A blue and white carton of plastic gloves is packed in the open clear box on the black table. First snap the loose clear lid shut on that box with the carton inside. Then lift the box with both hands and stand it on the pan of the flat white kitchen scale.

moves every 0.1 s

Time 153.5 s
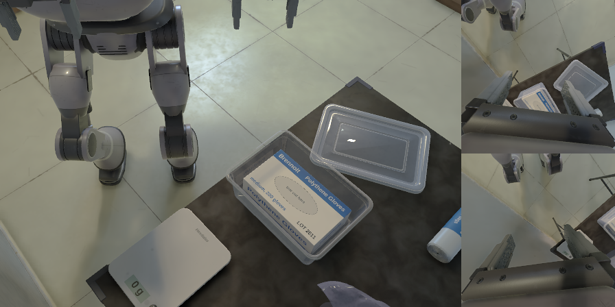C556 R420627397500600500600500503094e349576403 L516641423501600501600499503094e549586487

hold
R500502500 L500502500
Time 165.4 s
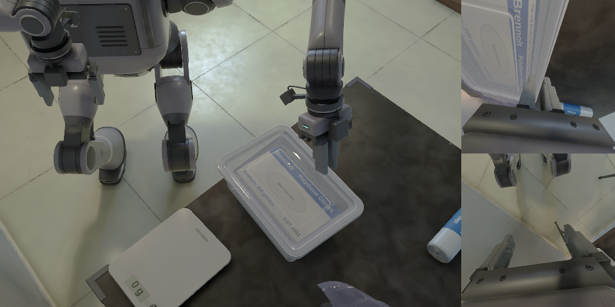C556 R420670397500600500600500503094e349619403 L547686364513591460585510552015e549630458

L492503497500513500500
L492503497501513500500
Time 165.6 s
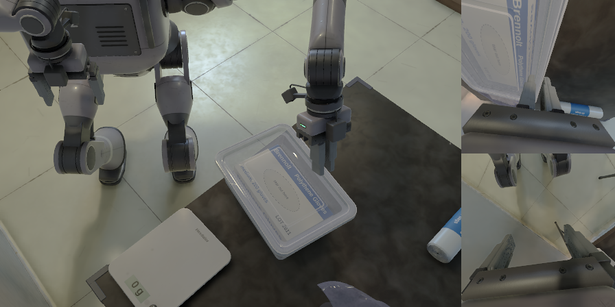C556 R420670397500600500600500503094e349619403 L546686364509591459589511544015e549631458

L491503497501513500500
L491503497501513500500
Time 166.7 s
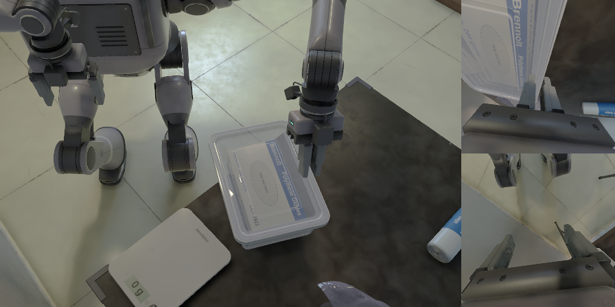C556 R420670397500600500600500503094e349619403 L539686362498590457597511519015e549632457

hold
L499502501501501500521
L499501501
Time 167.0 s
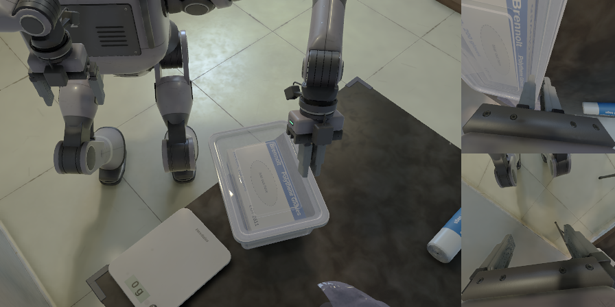C556 R420670397500600500600500503094e349619403 L539686362498590457598511519015e549632457

hold
hold
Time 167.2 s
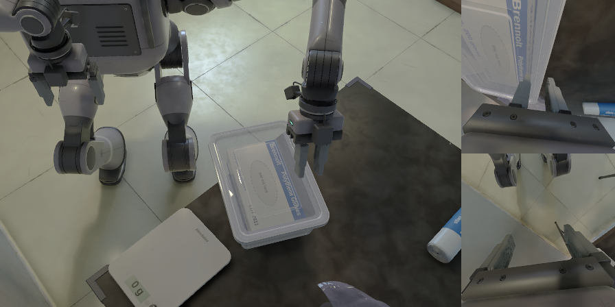C556 R420670397500600500600500503094e349619403 L538686362498591458598511519036e549632457

L500500500
hold
hold
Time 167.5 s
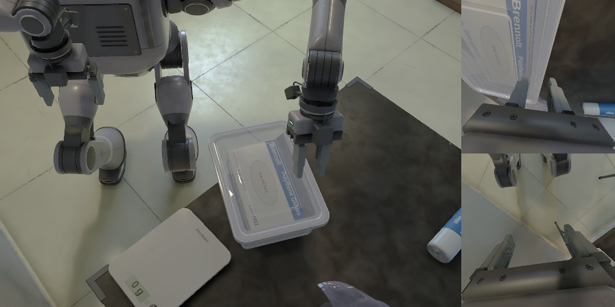C556 R420670397500600500600500503094e349619403 L538686362498591458598511519036e549632457

hold
hold
R504501496501502498460 L499491500
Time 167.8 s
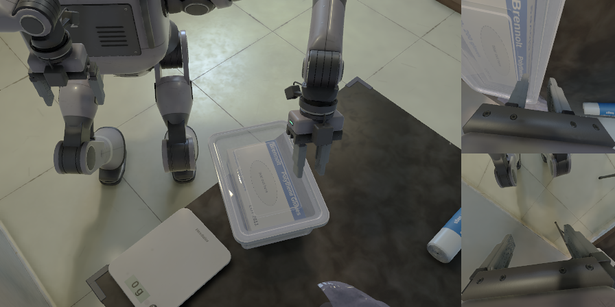C556 R420670397500600500600500503094e349619403 L538686362498591458598511519036e549632457

R508503492503505496460 L496483499501500499464
R512504489504508494460 L486484496503499498500
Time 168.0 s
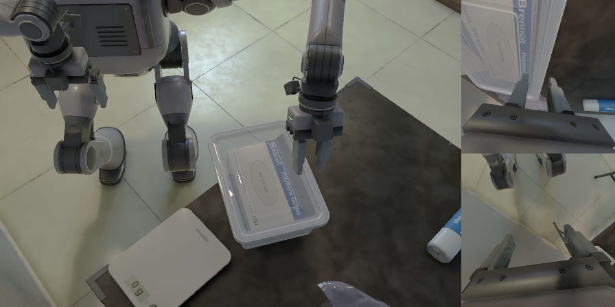C556 R422671395504600502600496499094e349621403 L537681362499591459598510519036e549630457

R514504487505510493500 L475491493506498497500
R515504486506511491500 L469497492507497496500
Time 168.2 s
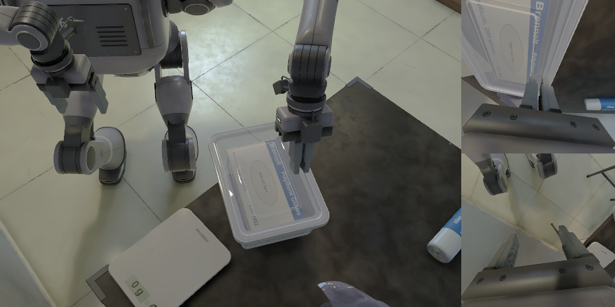C556 R425672392509599506599491491061e350623402 L531680360502593463598506521000e546625453

R514504486507512490460 L468500491507497496500
R514503487507513490460 L469504491505498497500
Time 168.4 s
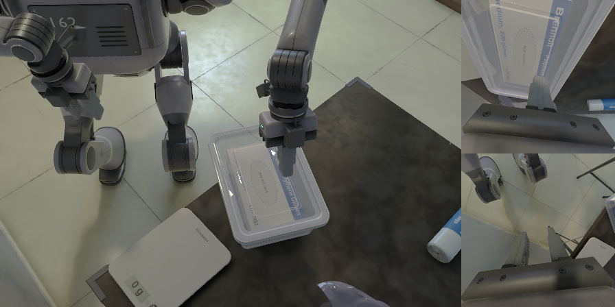C556 R428672390515598509598486484037e349625400 L526680359505594467597503523000e541620447

R514502488507512491463 L471507492503499498500
R513502489506511491500 L482511495
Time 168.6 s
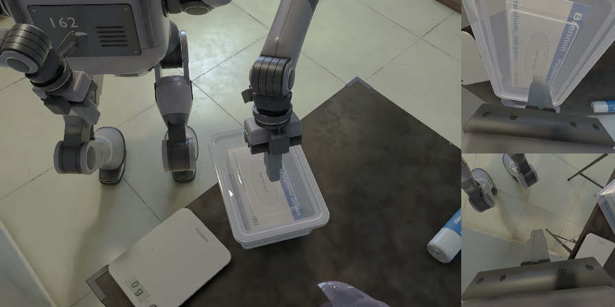C556 R431673387525596513594480472000e349628399 L519682357507595470597500524000e537617443

R511502490505511491500 L492515497
R509502493504509493500 L499517499
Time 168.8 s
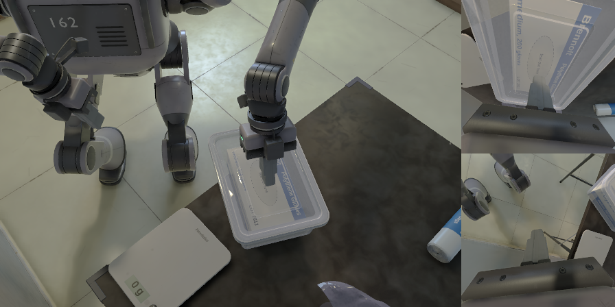C556 R434673385532594514590475464000e348630399 L518686357507595470597500524000e536617441

R507501495503506495500 L500514500
R504500497502503497500 L501510501
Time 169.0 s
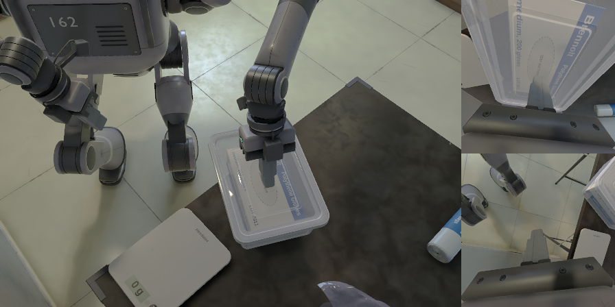C556 R435673384535593514588473460000e348631398 L518686357507595469597500524000e536617441

R501501498
hold
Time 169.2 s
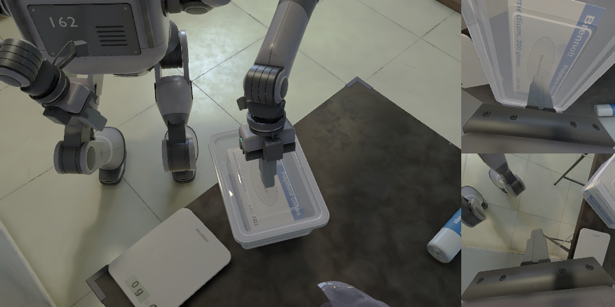C556 R435673384536592514587472460000e347632398 L518686357507595469597500524000e536617441

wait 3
R501500499
L501510501
hold
R501501499
hold
hold
L501513501502500500500
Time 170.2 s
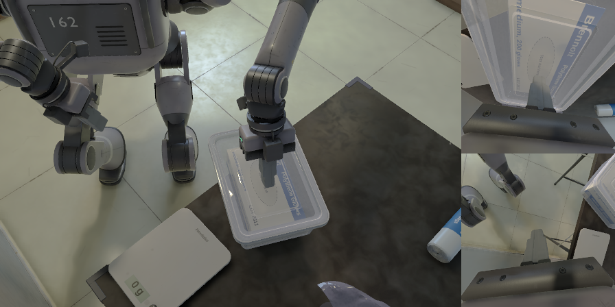C556 R435674384536592514587472460000e348632398 L518686357507595468597500524000e536618441

L501515501
L501517501
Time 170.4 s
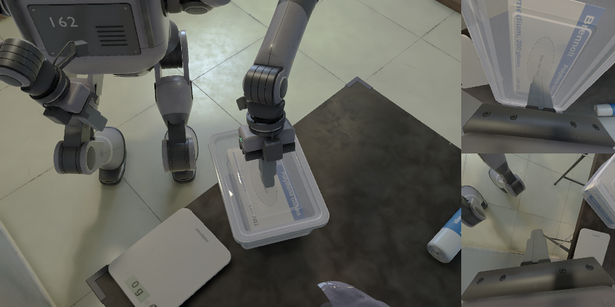C556 R435673384536592514587472460000e348632398 L518686357508595469597500524000e536617440

L501518501
L501520501
L501521501
hold
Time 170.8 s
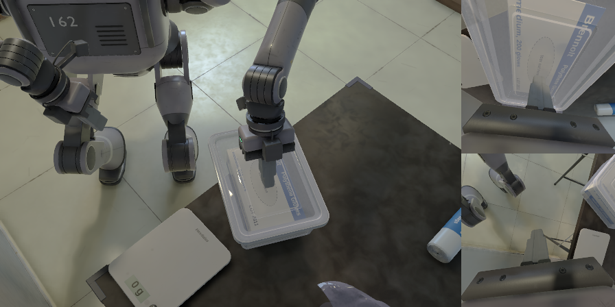C556 R435673384536592514587472460000e348632398 L518686357508594468597500524000e536617440

hold
L501523501
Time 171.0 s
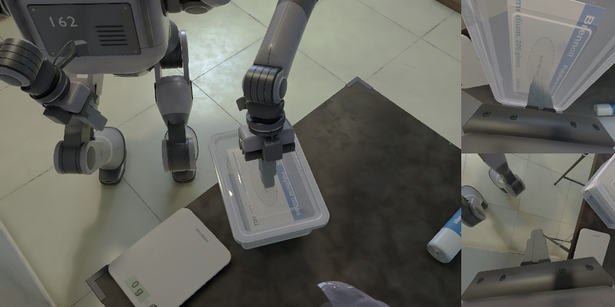C556 R435673384536592514587472460000e348632398 L518686357508595468597499524000e536618440

L501524500
hold
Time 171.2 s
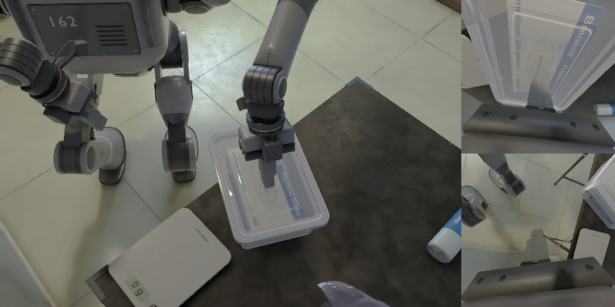C556 R435673384536592514587472460000e348632398 L518686357508594468597499524000e536618440

hold
L501526500
L501528500
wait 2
L501530500
L501532500
hold
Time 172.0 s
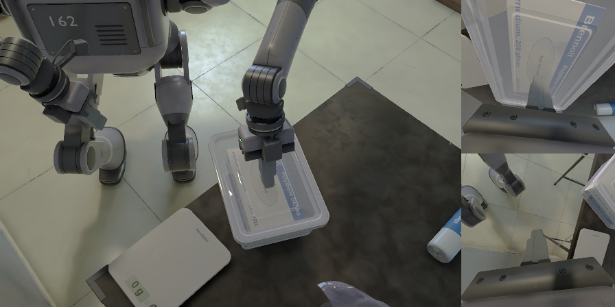C556 R435673384536592514587472460000e347632398 L518686357509594468597499524000e536618440

hold
L501504498501500500510
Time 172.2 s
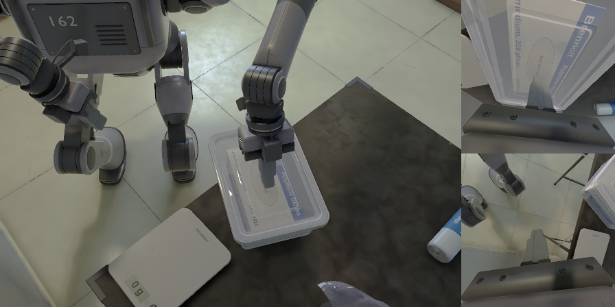C556 R435673384536592514587472460000e347632398 L518686357509594468597499524000e536618440

L501504498501500500505
hold
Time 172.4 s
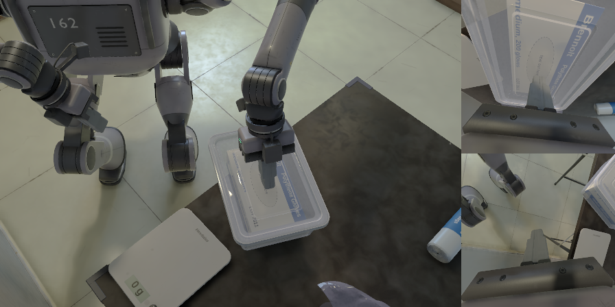C556 R435674384536592514587473460000e348632398 L518686356509595469597498524010e536617440

hold
L502505500
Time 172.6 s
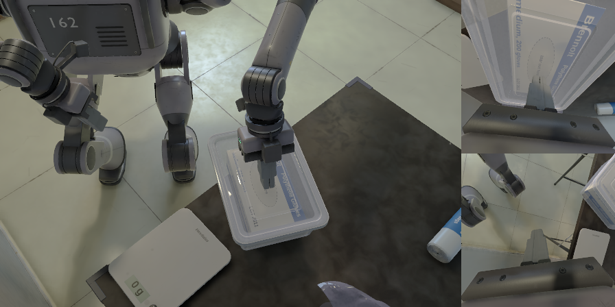C556 R435673384536592514587472460000e348632398 L517686356509594468597499524000e536617440

hold
R504502498501501499500 L503500500
R510503494502503498500 L504492500
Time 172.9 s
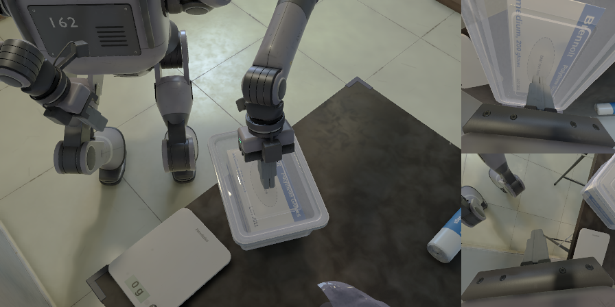C556 R435674383536592515587472459000e348632398 L518686356509595469597499524000e536617440

R517503491503507495500 L510486503500501502500
R522503489504510493500 L519484508499503506500
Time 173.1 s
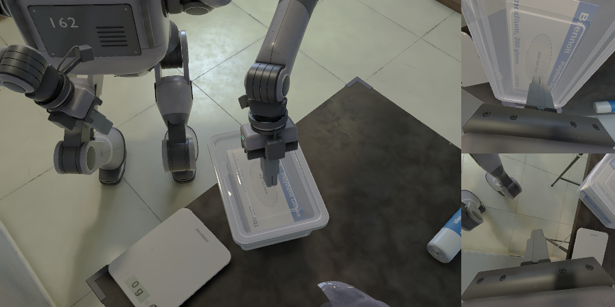C556 R439674382540591515584470455000e350633397 L519683357508595469597500523000e537617442

R525504487506512491500 L527490510500506510500
R526504486507513490500 L529497511500508513500
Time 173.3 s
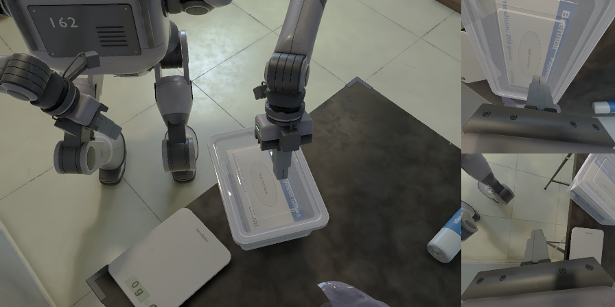C556 R443675380544588515580468449000e352636396 L523681358502595468598505521000e541621446

R524504486507515489500 L527501511500509515500
R524503487507515489500 L524502510500509516500
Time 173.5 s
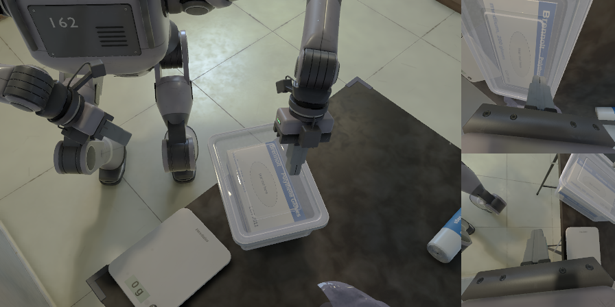C556 R449675376555583514569465437000e353638396 L531680361487594469598518513000e546627450

R522503487507515489500 L523502510501509516500
R521502487507514489500 L522501509500509515500
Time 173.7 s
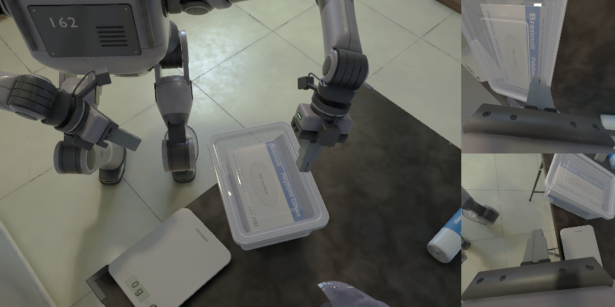C556 R454676373563577512559463428000e354641395 L536681363474592471595529507000e548631451

R520502488506514489500 L521503509500509515500
R520502488506515489500 L520507509500509515500
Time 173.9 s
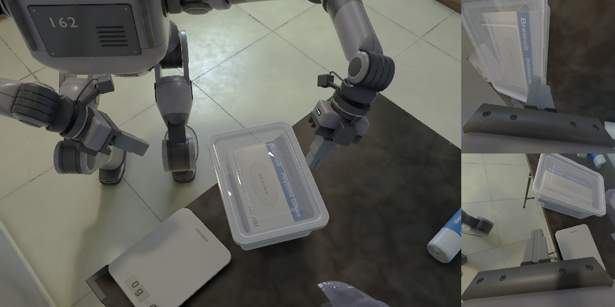C556 R458676371570571509548462421000e354644395 L540681365462588473592540501000e549635451

R519502488507515489500 L518513509500509515500
R519502488507514489500 L515519508500509516500
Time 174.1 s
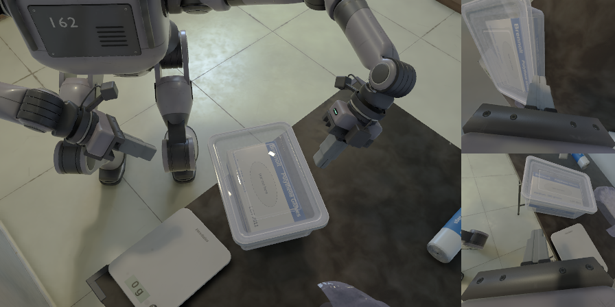C556 R463677368576565504536463414000e355646394 L544683367450583476586550495000e549637448

R519502488507514490500 L509526505500509515500
R519502488507515490500 L504531503500508513500
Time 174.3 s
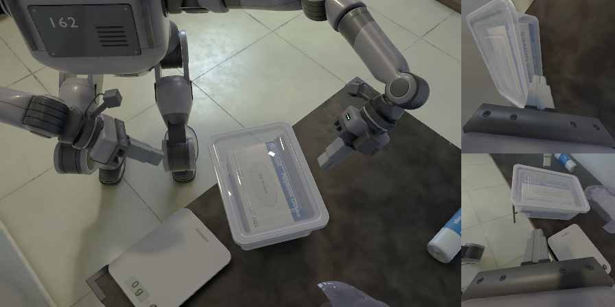C556 R466677366580560500527465411000e356648394 L546687368442579479581558491000e548641443

R519502487507515489500 L501531501500506509500e492515477
R518503487506514489500 L499526501e495507489
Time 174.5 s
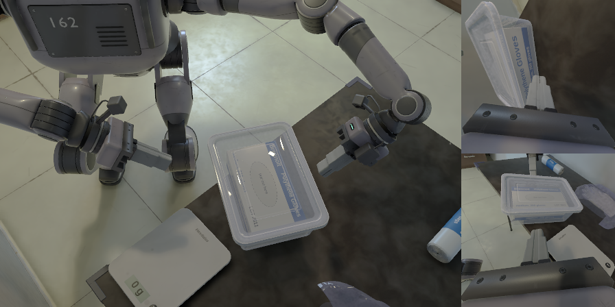C556 R471677363585553493512469406000e357649394 L547695368433572483574566487000e546645438

R518503487506514489500 L498516501499500500500e500500499
R518505487507515489500e513495502 Le502499503
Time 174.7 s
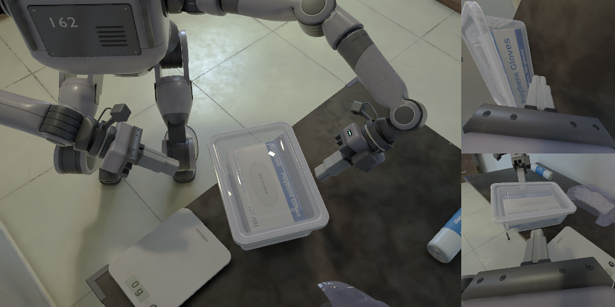C556 R475678360588546486499473404000e359649394 L546699369432572483574566486000e546645438

R518507486507515489500 L500501500
R518509487507515489500
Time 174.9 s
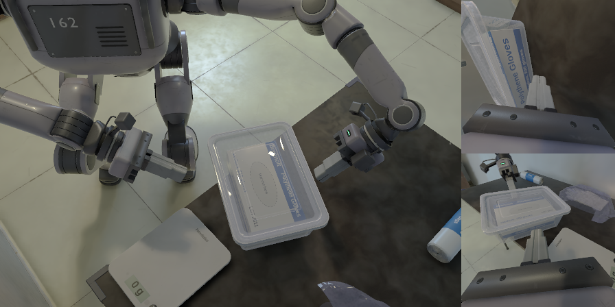C556 R477679358589541481490477403000e363648394 L546699368432572483574566486000e546645438

R518513489507515489500
R517516489507514489500
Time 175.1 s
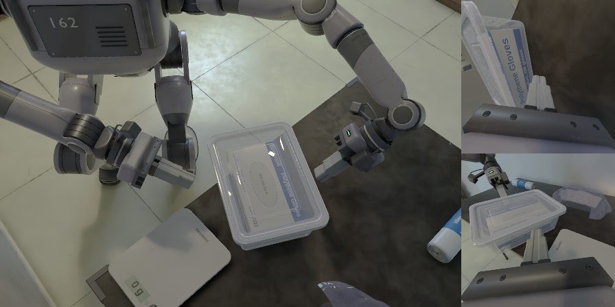C556 R482683355590534472475486404000e369642396 L546699369433572483574566486000e546645438

R514520488506513490500e540485515
R510525488505513491500e530506509
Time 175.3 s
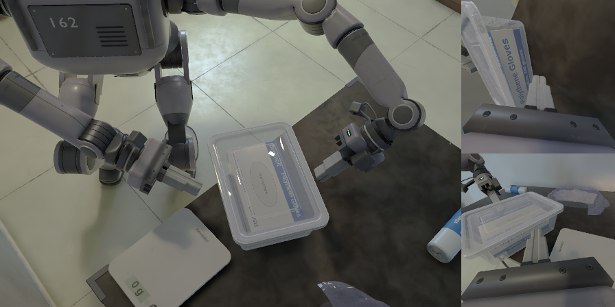C556 R485687353589529465466492406000e378639399 L546699369433572483574566486000e546645438

R506528492504510493500e517520502
R503527497502505497500e505526497
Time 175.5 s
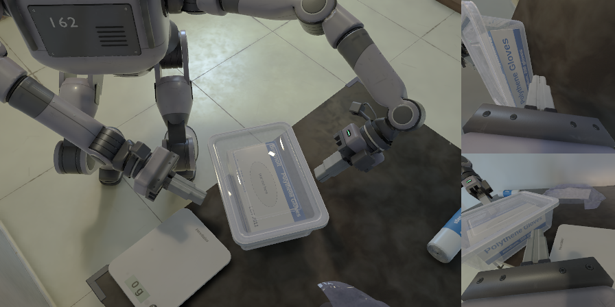C556 R487693351587525459458497409000e382643400 L546699369433572483574566486000e546645438

R501519499
R500509500
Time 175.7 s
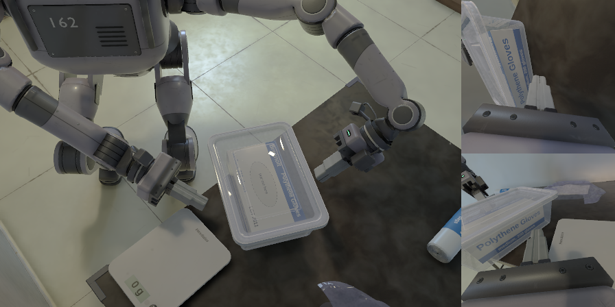C556 R487697351587525458457498410000e382647399 L546699369433572483574566486000e546645438

hold
hold
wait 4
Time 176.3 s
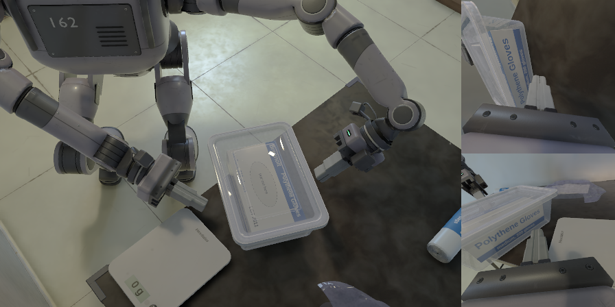C556 R487697350587525458457498410000e382648399 L546699369433572483574566486000e546645438

Re497502499
Re493510496
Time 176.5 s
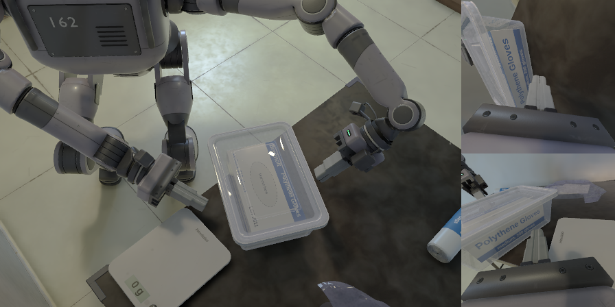C556 R487697351587525458457498410000e381648399 L546699369433572483574566486000e546645438

R499501500e488517494
Re488517495 L500501500
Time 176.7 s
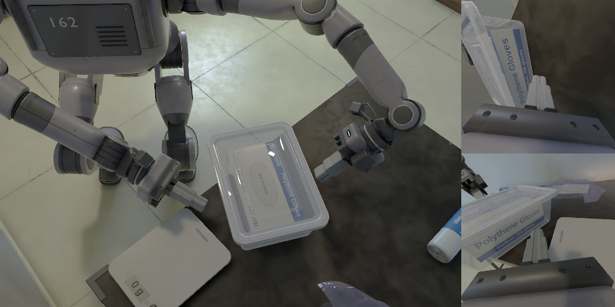C556 R487697350587525457457498410000e379651398 L546699369433572483574566486000e546645438

Re489517496
Re491516498
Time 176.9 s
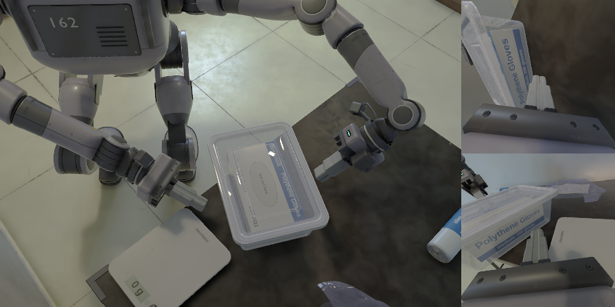C556 R487697351587525457457498410000e377655397 L546699369433572483574566486000e546645438

Re493515498
R500501500e493514499
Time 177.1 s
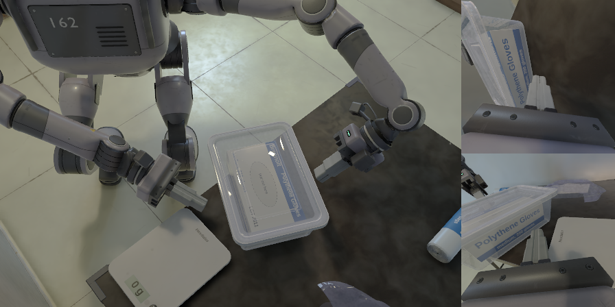C556 R487697351587525457457498410000e375658396 L546699369433572483574566486000e546645438

Re495515499
hold
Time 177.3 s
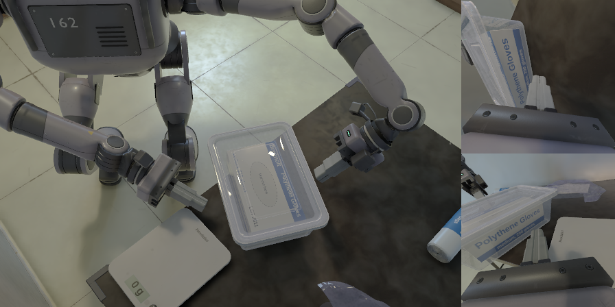C556 R487698351587525457456498410000e374661396 L546700369433572483574566486000e546645438

Re496513500
hold
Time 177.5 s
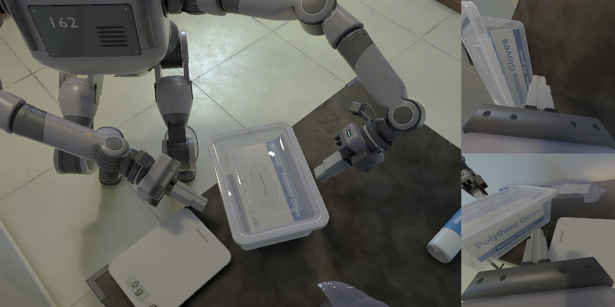C556 R487697351587525457456498410000e374663396 L546699369433572483574566486000e546645438

R499501500e494515501 L500500500
R501500500e496515502 L499500500
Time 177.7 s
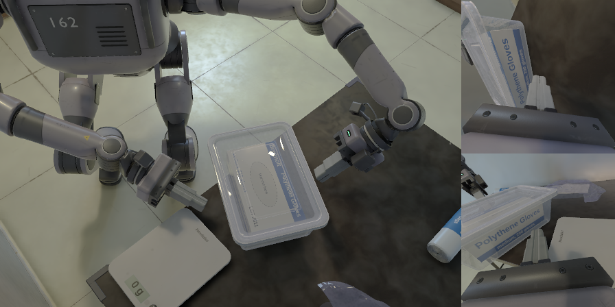C556 R487697351587525457456498410000e373665396 L546699369433572483574566486000e546645438

R506501502 L495500497
R512500503 L490499495501501501500
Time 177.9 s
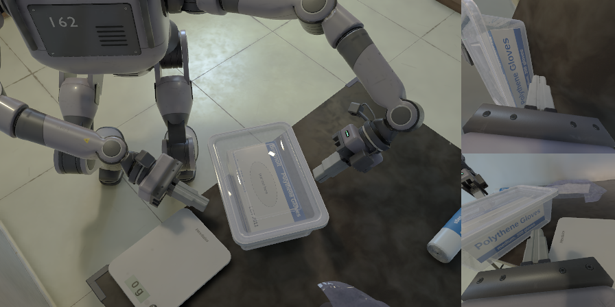C556 R488697351587525457457497410000e373668397 L545699368432572483574566486000e546644438

R515500505 L486499495
R515500504 L485499496
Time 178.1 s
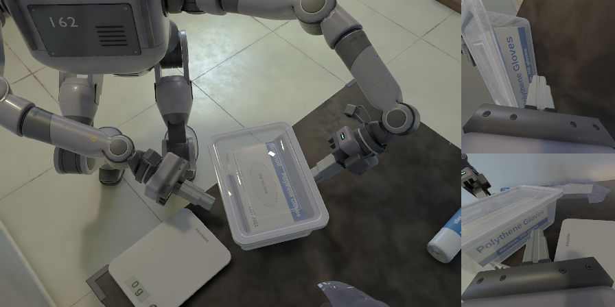C556 R492697352587525457457497410000e376668398 L542699367432571484573567486000e546644438

R514499504 L487498496
R512500503 L489499496
